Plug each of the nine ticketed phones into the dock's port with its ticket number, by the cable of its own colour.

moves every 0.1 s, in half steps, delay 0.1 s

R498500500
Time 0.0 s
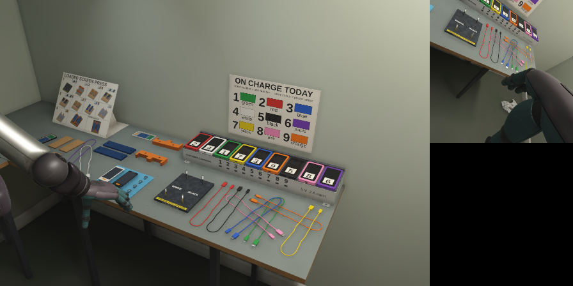C530 R425675446500600500572500570096t515488623i521606624m504606625r487607622l472604602e346561428

B501498501
B505494503
B511487505
R504500501 B517481508
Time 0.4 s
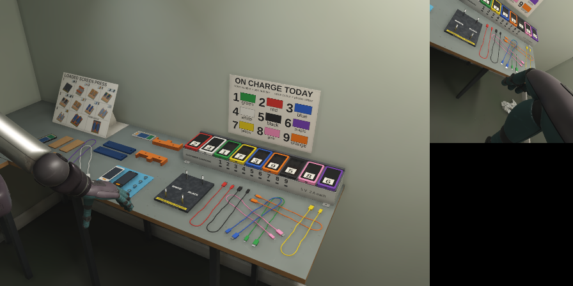C530 R427675446500600500571500570096t515488623i521606624m504606625r487607622l472604602e349561427

B523475511
B528469513
B532464515
B536459518
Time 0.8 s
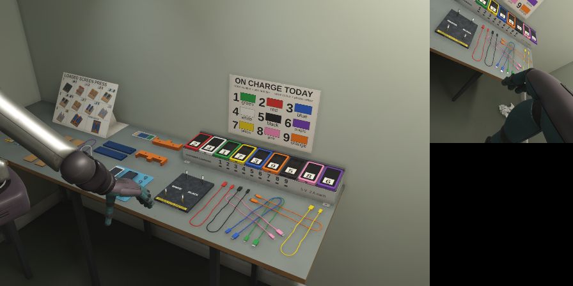C530 R445675450500600500568500573096t515488623i521606624m504606625r487607622l472604602e367561428

B539456520
B542452521
B545450522
B547448523
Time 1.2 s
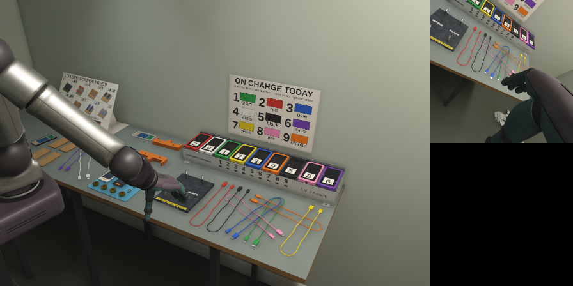C530 R471675456500600500564500577096t515488623i521606624m504606625r487607622l472604602e395561430

B548447523
B549446523
B549446523
B547447523
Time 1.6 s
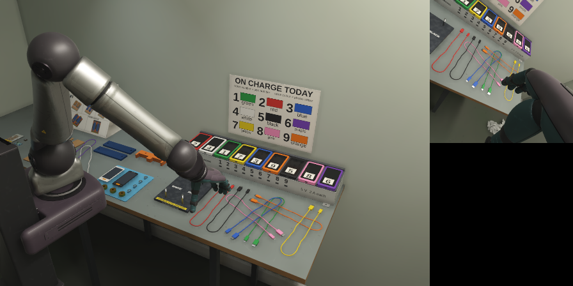C530 R502675466500600500558500581096t515488623i521606624m504606625r487607622l472604602e427561434

B545449522
B543452521
B540455520
B536459518
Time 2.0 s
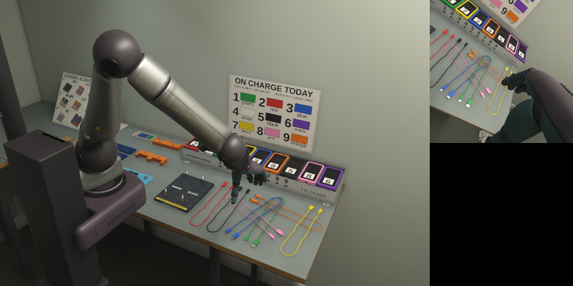C530 R526675475500600500554500584096t515488623i521606624m504606625r487607622l472604602e449561439

B532464516
B528469513
B523474511
B518480509
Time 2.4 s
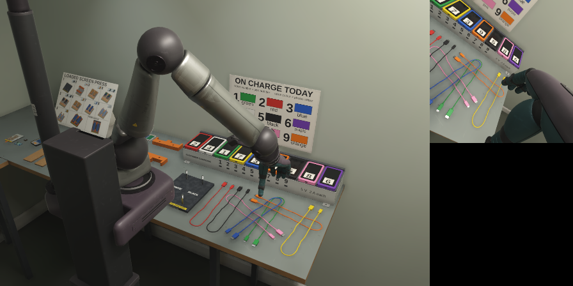C530 R546675485500600500549500587096t515488623i521606624m504606625r487607622l472604602e474561445

B512486506
B506493503
hold
hold
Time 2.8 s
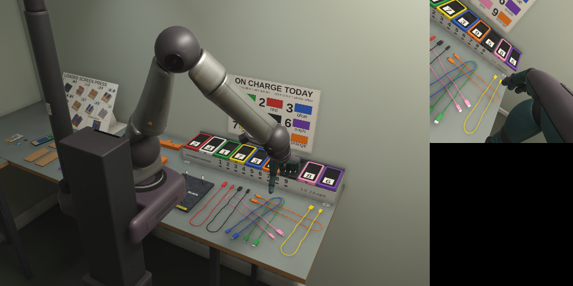C530 R550675487500600500548500588096t515488623i521606624m504606625r487607622l472604602e479561447

hold
hold
hold
hold
